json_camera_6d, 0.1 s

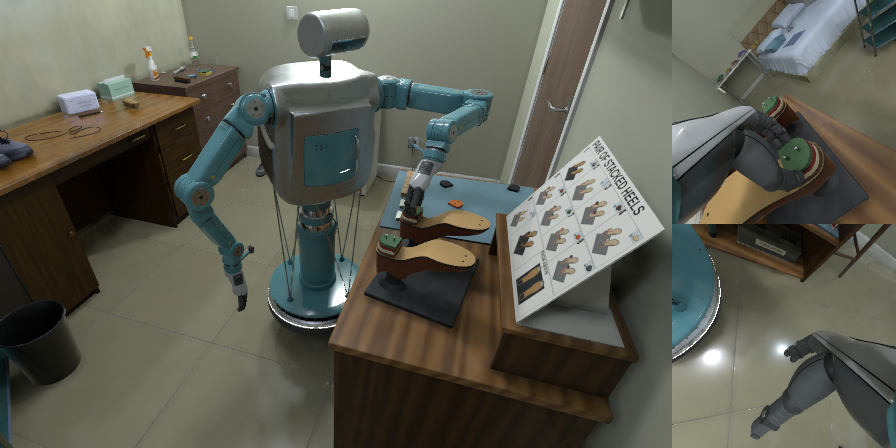R -382 270 1491, -35 50 79, 41 84 -35, 96, tips 15 -12 123, 21 106 124, 4 106 125. L 227 -47 1103, -1 83 55, 49 -48 73, 45, tips 15 -17 124, 24 -77 125, 7 -77 125. Base. Camera 1476, 1 -83 -55
{"right": {"position": [-0.382, 0.270, 1.491], "rotation": [0.843, -0.204, 0.498, 0.412, 0.840, -0.352], "gripper": 0.096, "thumb": [0.015, -0.012, 0.123], "index": [0.021, 0.106, 0.124], "middle": [0.004, 0.106, 0.125]}, "left": {"position": [0.227, -0.047, 1.103], "rotation": [-0.874, -0.276, 0.400, 0.485, -0.478, 0.732], "gripper": 0.045, "thumb": [0.015, -0.017, 0.124], "index": [0.024, -0.077, 0.125], "middle": [0.007, -0.077, 0.125]}, "base": [0.000, 0.000, 0.000]}

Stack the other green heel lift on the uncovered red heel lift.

{"right": {"position": [-0.382, 0.270, 1.491], "rotation": [0.843, -0.204, 0.498, 0.412, 0.840, -0.352], "gripper": 0.096, "thumb": [0.015, -0.012, 0.123], "index": [0.021, 0.106, 0.124], "middle": [0.004, 0.106, 0.125]}, "left": {"position": [0.227, -0.047, 1.103], "rotation": [-0.874, -0.276, 0.400, 0.485, -0.478, 0.732], "gripper": 0.048, "thumb": [0.015, -0.016, 0.124], "index": [0.024, -0.078, 0.125], "middle": [0.007, -0.078, 0.125]}, "base": [0.000, 0.000, 0.000]}
